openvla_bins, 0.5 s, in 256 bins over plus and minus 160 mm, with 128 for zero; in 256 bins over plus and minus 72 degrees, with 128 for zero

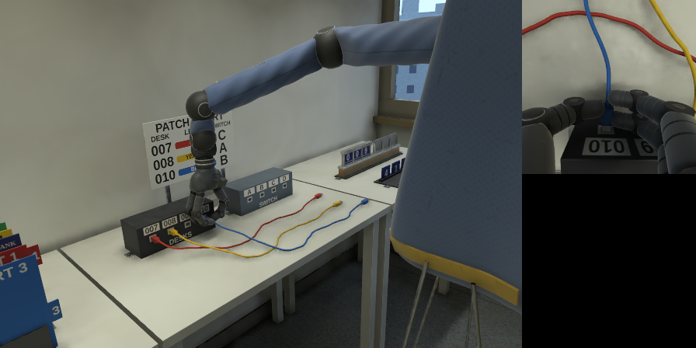R -159 151 1249, 5 97 24, -71 20 -68, 5, tips 0 -17 158, 15 8 160, -15 14 160. Base. Camera 565, -5 -95 -31

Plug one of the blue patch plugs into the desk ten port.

122 126 134 128 128 128 0 128 128 128 128 128 128 128 128 128 128 128 128
